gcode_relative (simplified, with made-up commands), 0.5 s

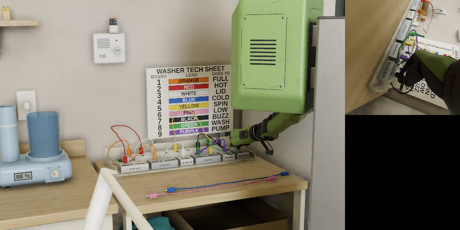R 396 -742 62, 36 -82 -44, 91 41 -2, 1, tips 15 36 124, 16 58 125, 7 45 64, -10 43 56. Base. Camera -244 1025 542, 46 -87 -19, -88 -47 -1

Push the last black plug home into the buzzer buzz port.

G91 G1 X-1.7 Y0.2 Z-3.3 A0.2 B-0.1 C-1.0 S0.0
M100 (thumb) 2.0 8.2 -5.1
M100 (index) 2.0 -9.0 -6.0
M100 (middle) 0.0 -0.1 -2.1
